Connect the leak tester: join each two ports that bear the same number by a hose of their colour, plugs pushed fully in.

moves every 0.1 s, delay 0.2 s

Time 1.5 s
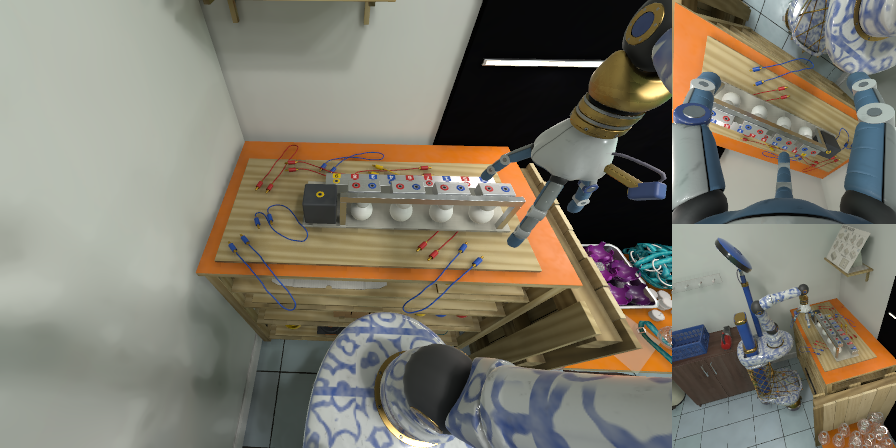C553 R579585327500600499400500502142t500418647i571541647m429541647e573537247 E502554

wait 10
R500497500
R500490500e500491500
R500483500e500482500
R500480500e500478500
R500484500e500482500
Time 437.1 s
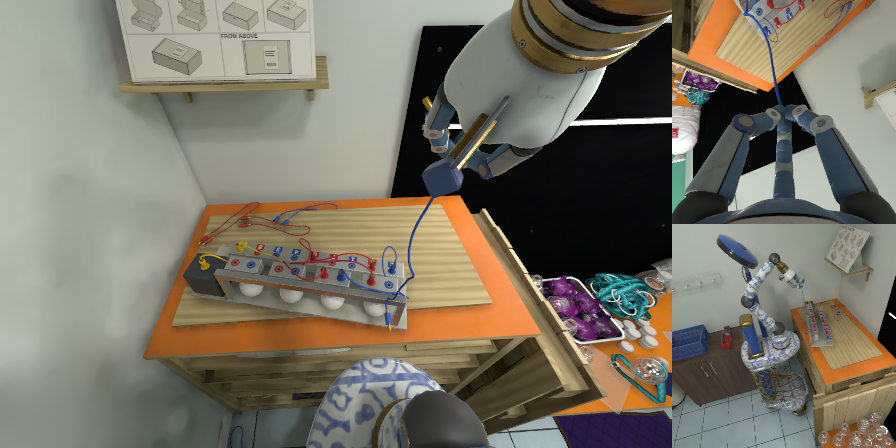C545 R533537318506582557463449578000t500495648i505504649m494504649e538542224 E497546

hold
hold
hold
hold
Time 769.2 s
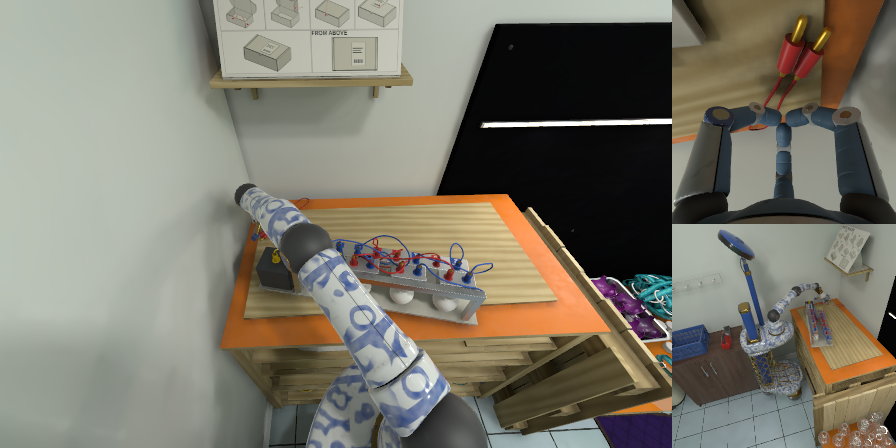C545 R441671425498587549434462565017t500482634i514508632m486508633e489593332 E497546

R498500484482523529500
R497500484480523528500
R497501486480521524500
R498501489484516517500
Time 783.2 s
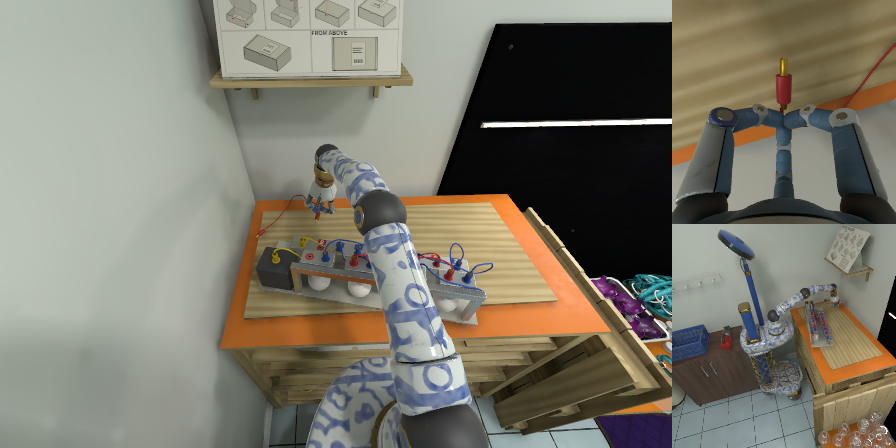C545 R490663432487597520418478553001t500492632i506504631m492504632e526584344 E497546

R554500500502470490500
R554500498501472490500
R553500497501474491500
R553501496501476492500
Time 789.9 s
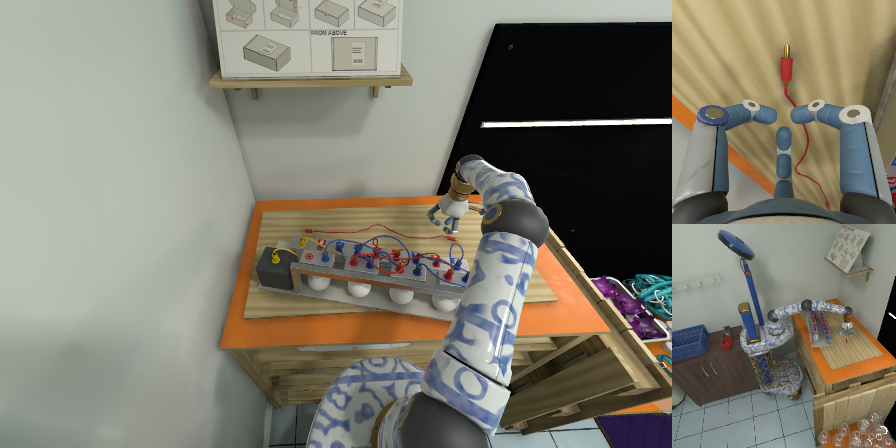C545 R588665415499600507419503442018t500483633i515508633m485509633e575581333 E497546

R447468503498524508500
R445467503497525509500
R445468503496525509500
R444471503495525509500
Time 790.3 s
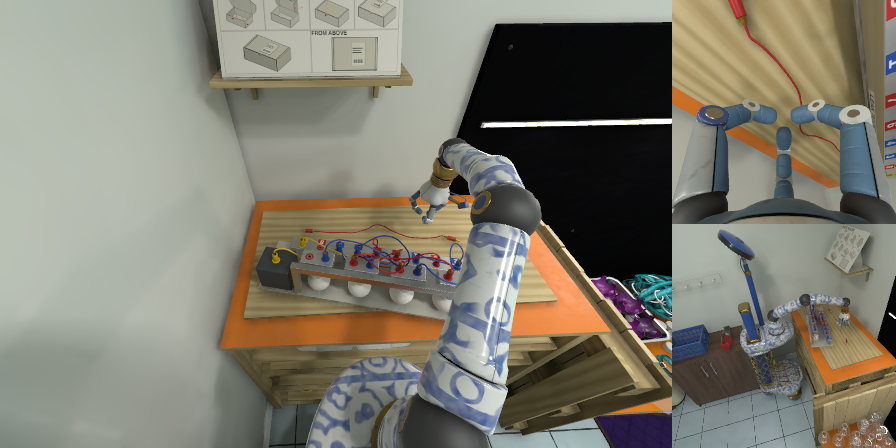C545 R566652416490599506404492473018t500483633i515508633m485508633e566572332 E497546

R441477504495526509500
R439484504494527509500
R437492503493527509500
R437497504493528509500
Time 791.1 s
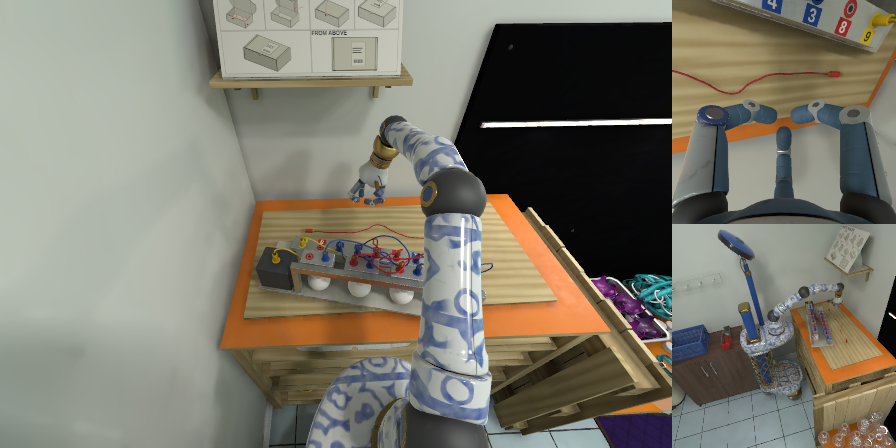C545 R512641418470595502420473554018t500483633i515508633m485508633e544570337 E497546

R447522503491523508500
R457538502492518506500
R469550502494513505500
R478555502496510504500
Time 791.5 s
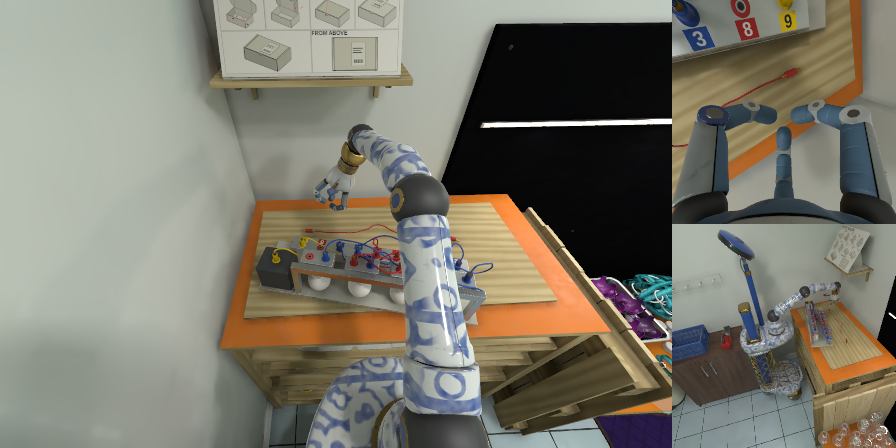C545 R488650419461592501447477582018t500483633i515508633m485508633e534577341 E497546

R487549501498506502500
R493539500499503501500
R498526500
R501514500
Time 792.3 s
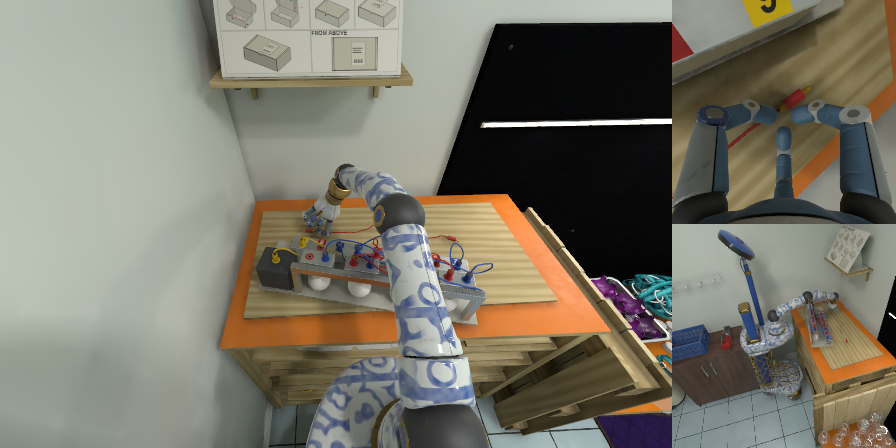C545 R480675419458591501457479588018t500483633i515508633m485508633e531590346 E497546

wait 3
R500501499
R501503498
R501504498
R501505498
R500505499
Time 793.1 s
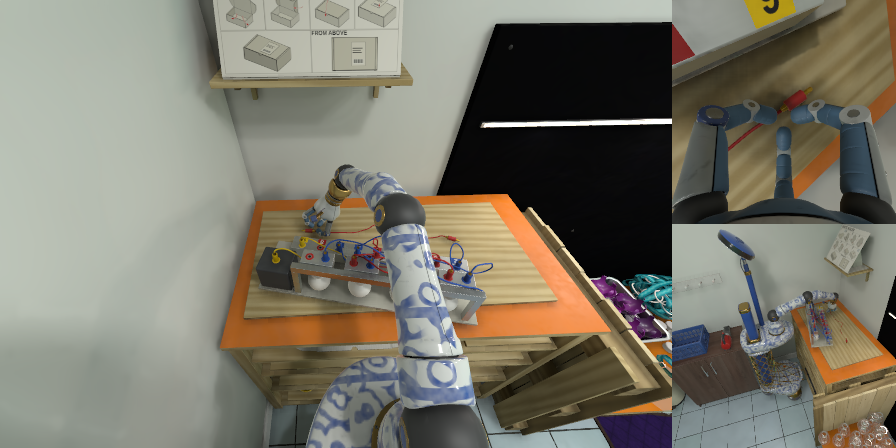C545 R481676419458591501457479588018t500483633i515508633m485508633e531590346 E497546

R500505500
R500504500
R500504499
R500504499
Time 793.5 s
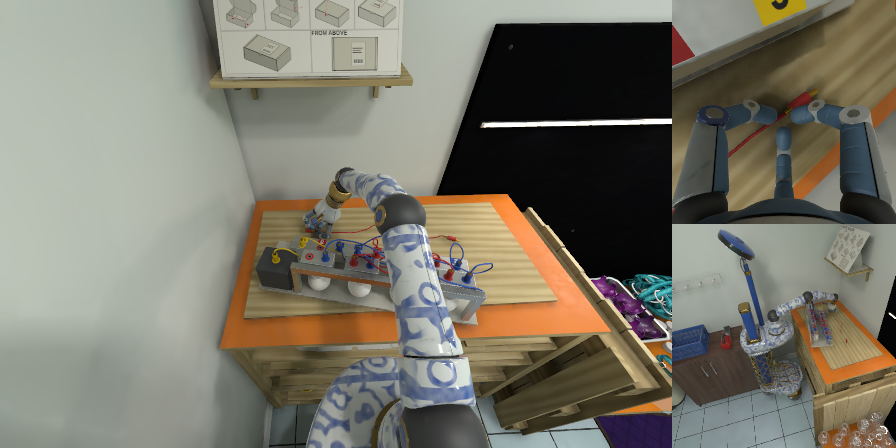C545 R481678419458591501457479588018t500483633i515508633m485508633e531591346 E497546

R500500500
Ri501501501
hold
hold
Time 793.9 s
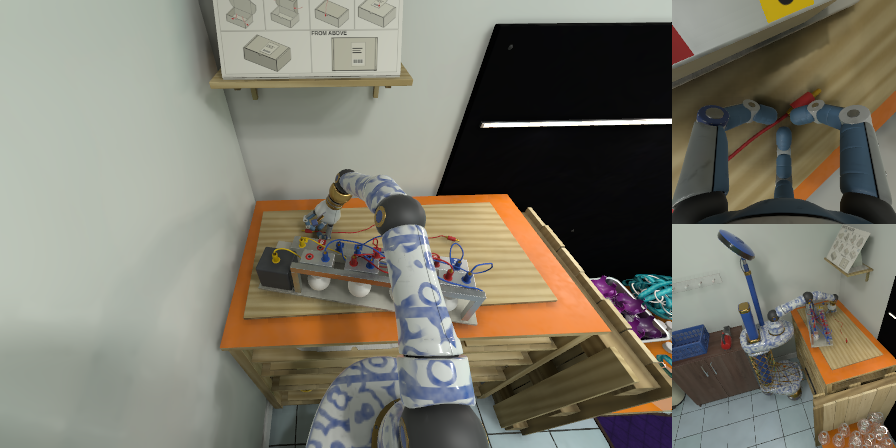C545 R481679418458591501457479588018t500483633i515508632m485508633e531591346 E497546

hold
hold
Rt500502500i499500501m501499500
Rt500501500i499500500
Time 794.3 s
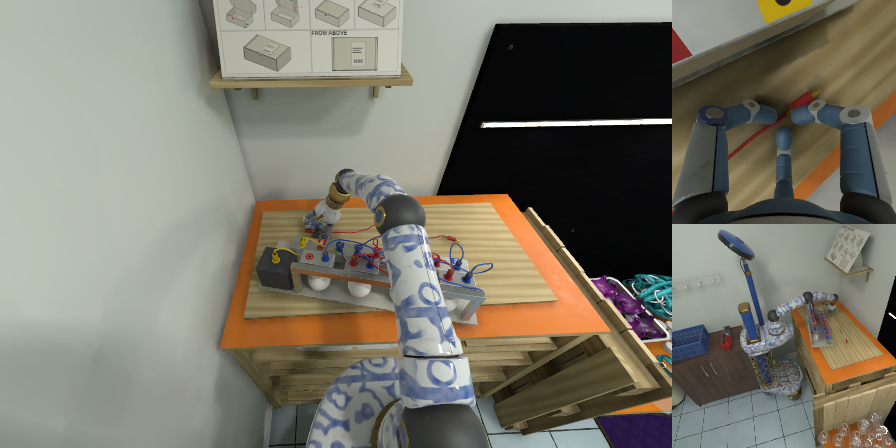C545 R481679418458591501457479588019t500483633i515509632m485508633e531591346 E497546

Rt500503499i496498498m504498498
R500500500t500505497i493496496m507496496
Rt500507496i492495494m509495494
Ri493496496
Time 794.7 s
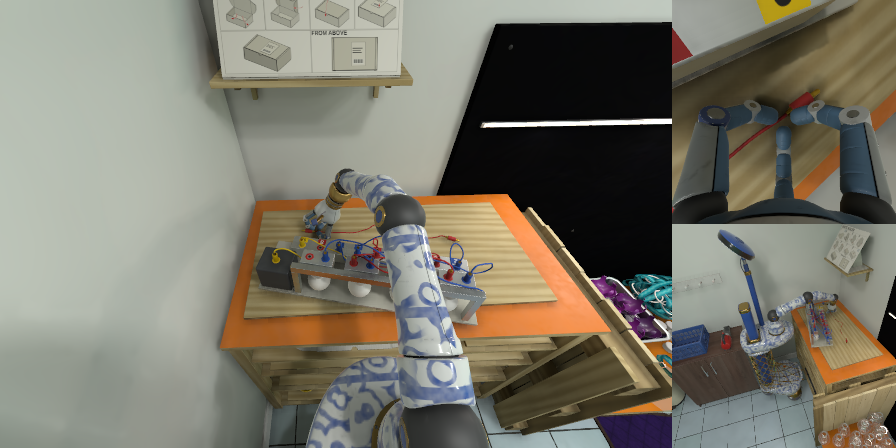C545 R481679418458591501457479588013t500485632i513508631m488507632e531591346 E497546

Rt500498503i503501504m497502504
hold
R500501500
hold
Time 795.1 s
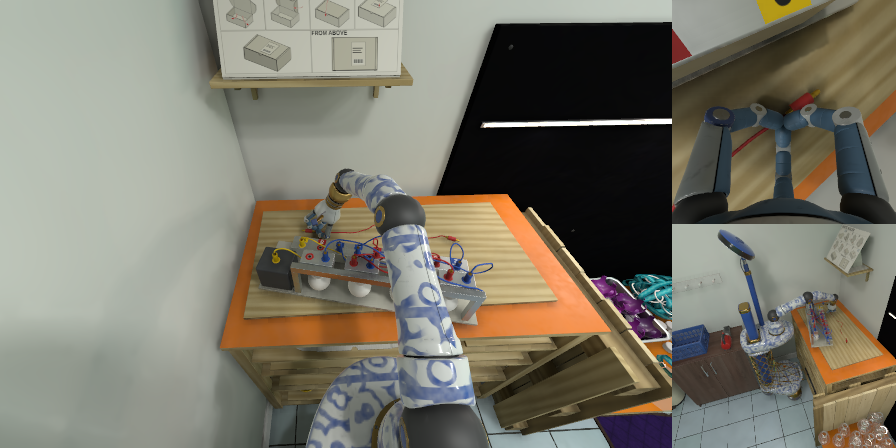C545 R481679418458591501457479588005t500489631i509505630m491505630e531591346 E497546

R500502500t500501501i499500501m501499500
Rt500505501i496498501m504497500
Rt500505500m505497500
Rt500505500i496498500m505498500
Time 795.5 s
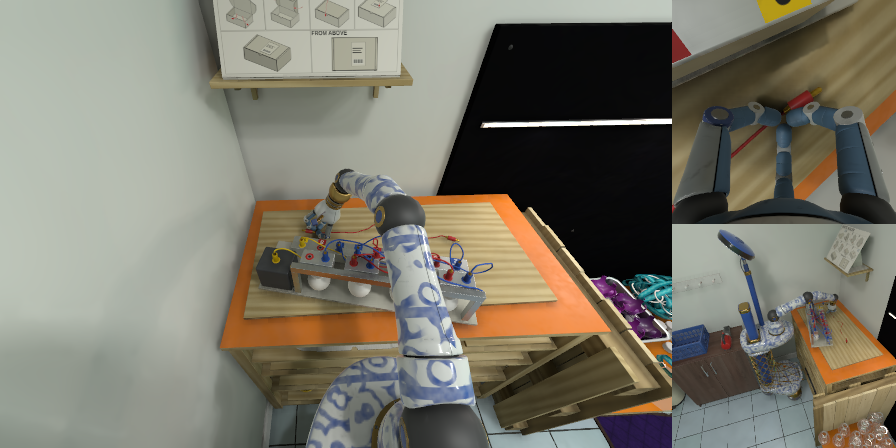C545 R481679419458591501457479588007t500488633i510505632m490506633e531591347 E497546

Rt500505500i496497500m505498500
Rt500505500i495497500m505497499
Rt500506499m506496498
R499499500t500507499i494496498m507496498
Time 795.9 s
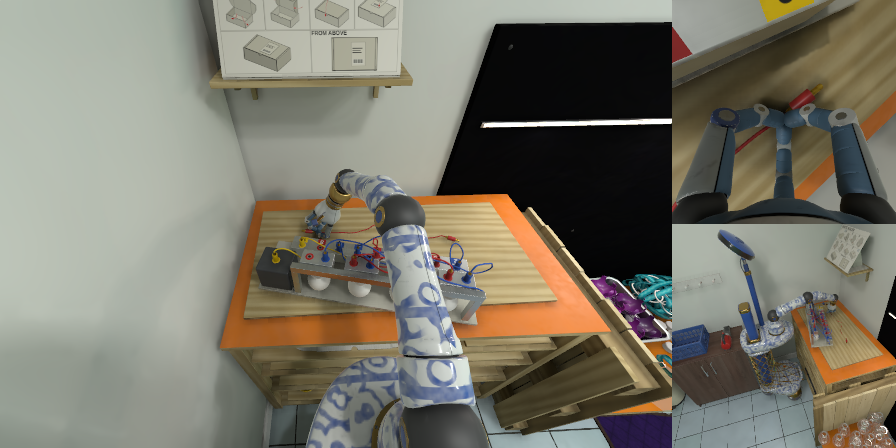C545 R481679419458591501457479588000t500493634i507504634m493504634e531591347 E497546

R499496500t500504497i495497496m506497495
R499491500t500507495i491494493m510494492
R500485500t500510492i487492489m513492488
R500481500i487491489m514492488
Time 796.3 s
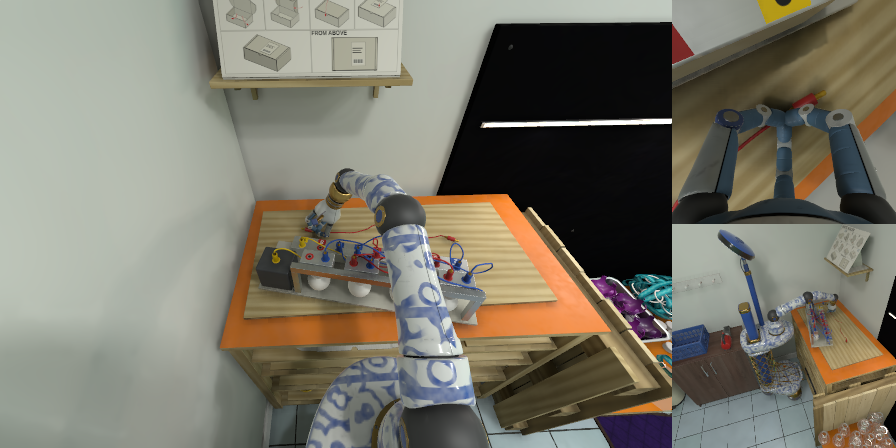C545 R481678418458591501457479588000t500494635i506504635m494504636e531590346 E497546

R500481500m514492489
R500487499t500510493
Rt500502498i497497497m504497497
Rt500501498i498498497m503498497
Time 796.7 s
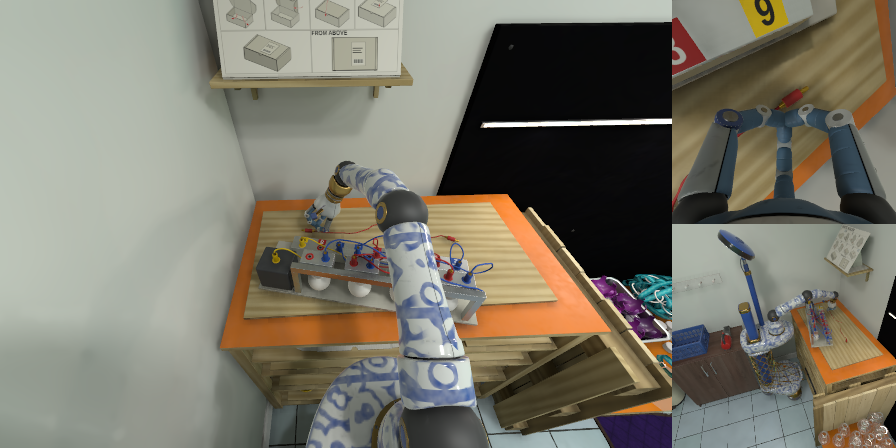C545 R481670418458591501457479588000t500495634i506504635m494504635e531586345 E497546

hold
Rt500503497i496498496m504498496
Rt500504497i495497496m505497495
hold
R500504500t500501498i497498497m503499497
R500509500t500500499i498499498m502499498
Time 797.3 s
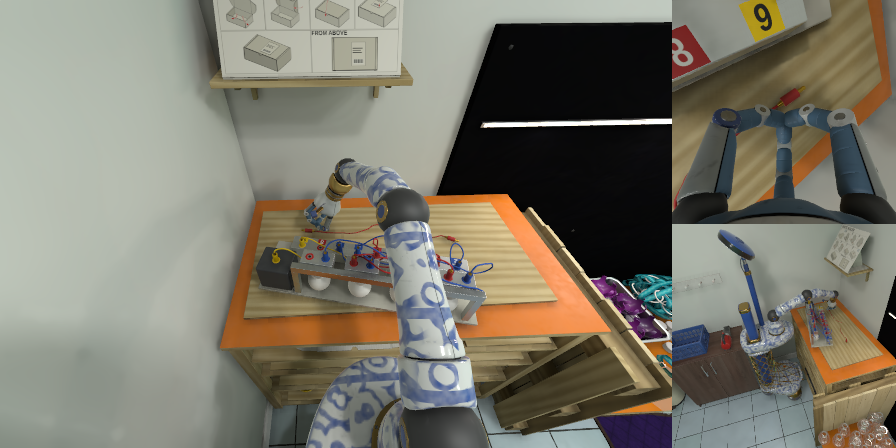C545 R481670418458591501457479588000t500493633i506504634m494504634e531586345 E497546

R500512500t500493500i505503499m495503499
R500512500t500488500i510506499m491506499
R500508500i508505499
Rt500495500i505503500
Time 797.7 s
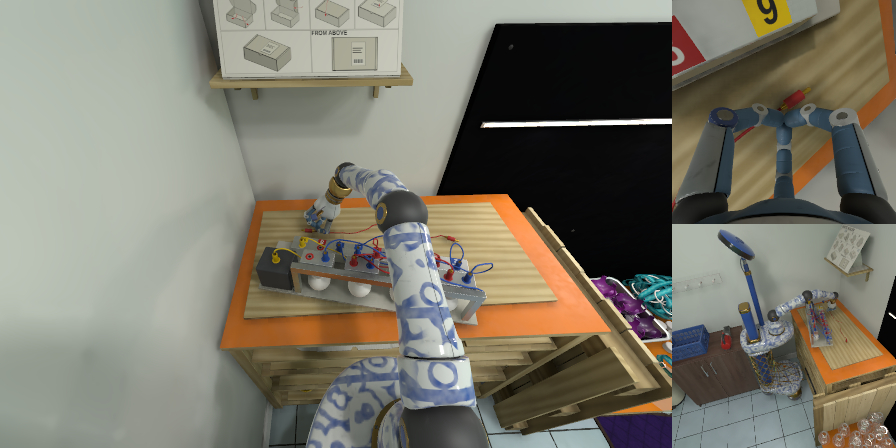C545 R481674418458591501457479588009t500487633i510507633m490507633e531588346 E497546

Rm498501500
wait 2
R500500500500501500500t500501499i500499500m500499499
R500503500501502500500
R500505499501503500500t500501500m500499500
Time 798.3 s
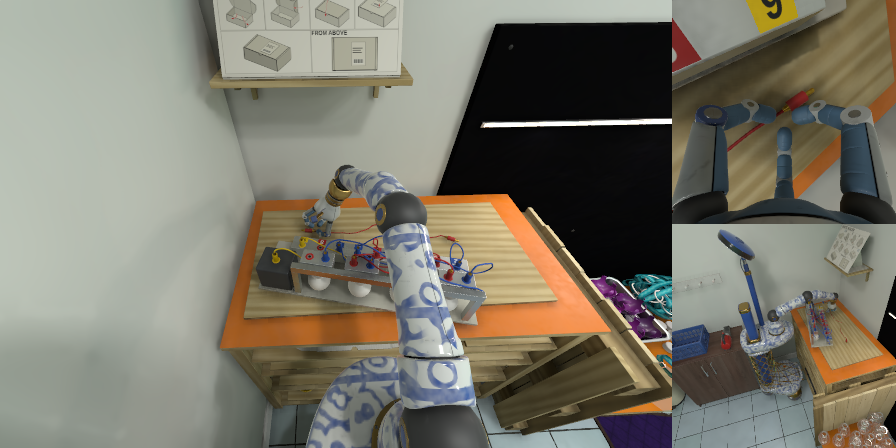C545 R481675418458591501457479588020t500482633i515510632m485510633e531589346 E497546

R500505500500503500500
R500505500
R500505500
R500504500
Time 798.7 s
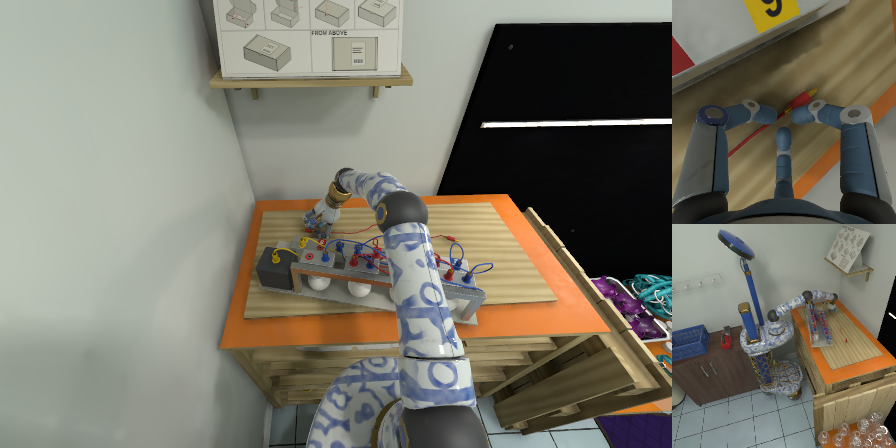C545 R480677418458591503460479589019t500483633i515509632m485509633e531588346 E497546

R500503500
R500503500
R500504500
R500499500
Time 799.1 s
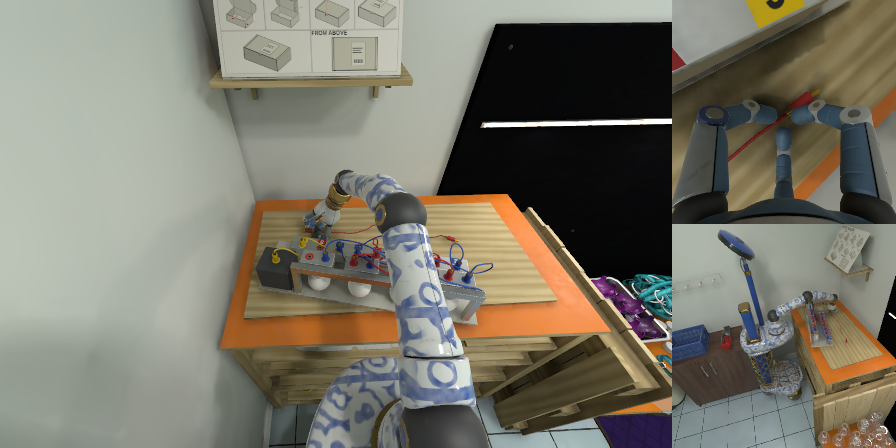C545 R480679418458591503460479589019t500483633i515509632m485509633e531589346 E497546

Ri502501502
hold
hold
hold
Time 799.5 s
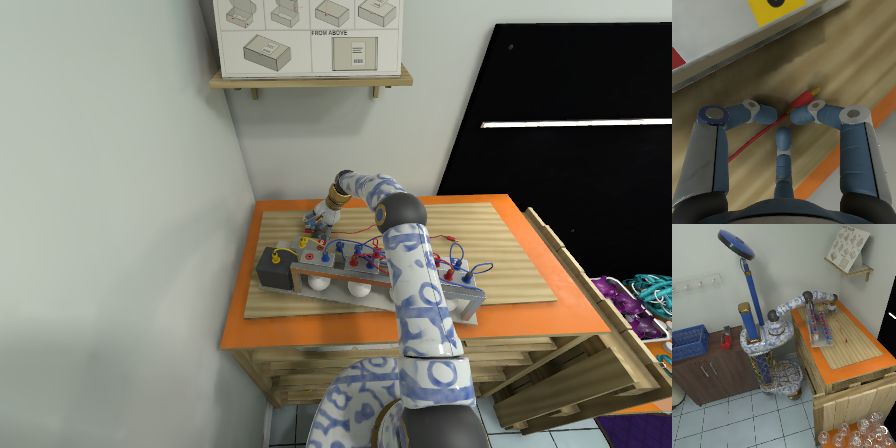C545 R481679418458591503460479589019t500483633i515508632m485509633e531589346 E497546

hold
Rt500504500i498499501m503499500
Rt500502499i498499499m502499499
Rt500504498i495497497m505497497
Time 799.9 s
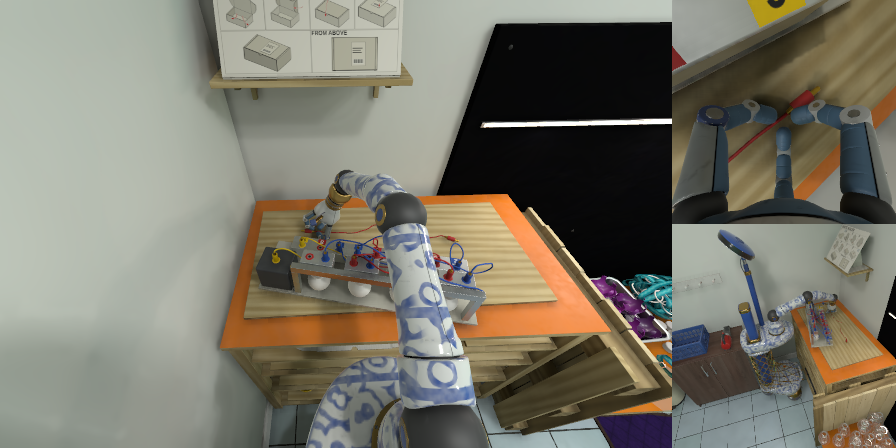C545 R481679418458591503460479589019t500483633i515509632m485509633e531589346 E497546

Rt500506497i492495495m508495495
Rt500506497i492495495m508495495
Rt500499502i501501503m499501503
R500500500
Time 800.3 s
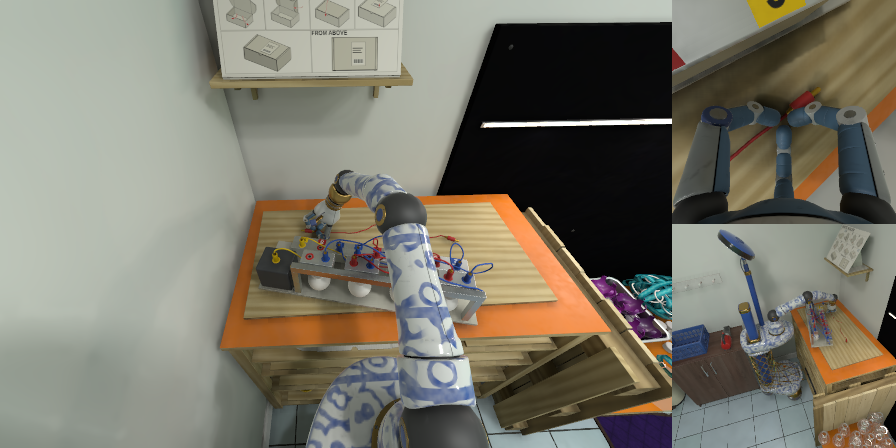C545 R480679418458591503460479589004t500489630i509505629m491505629e531589346 E497546

R500501500
Ri502501501m498501501
R500501499
Rt500504500i498498501m503498500
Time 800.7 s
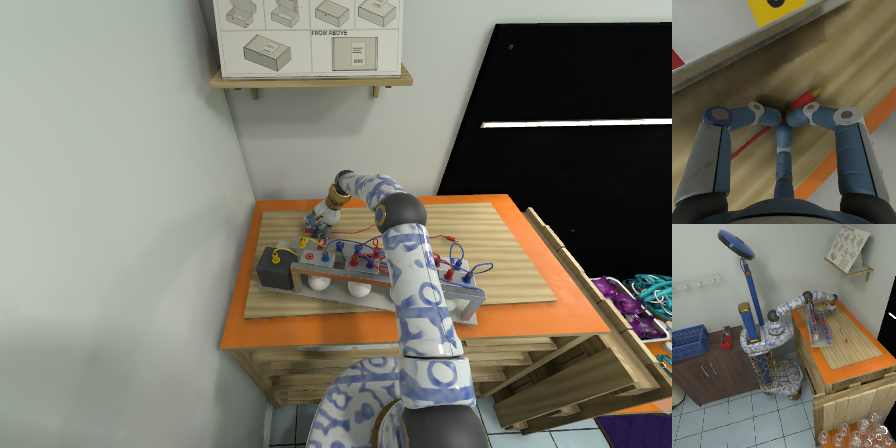C545 R480679418458591503460479589009t500487633i510506632m489506633e531589346 E497546

R500501500t500505500i497498501m504497500
Rt500505500i496498501m504497500
Rt500505500i496498501m505497500
Rt500505500i496498501m505498500
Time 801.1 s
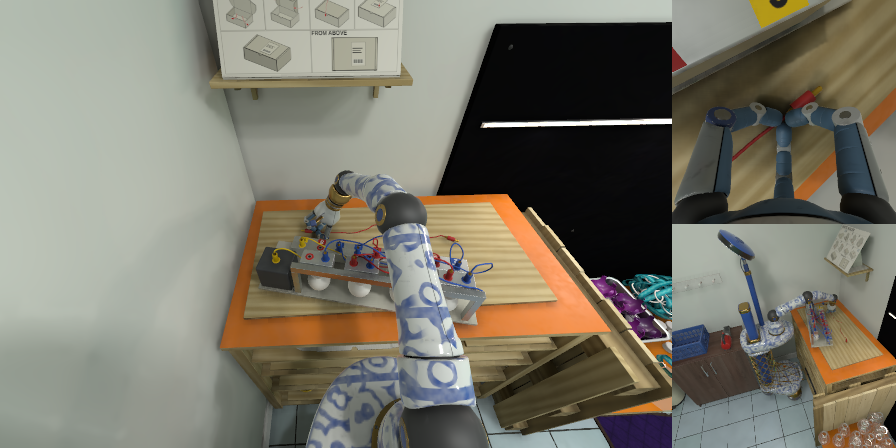C545 R481679418458591503460479589002t500491633i508504632m491505633e531589346 E497546

Rt500506499i496497500m506497499
R499500500t500502498i495497499m502499498
R499498500t500504497i498498498m504497497
R499495500t500507495i494496495m508495494
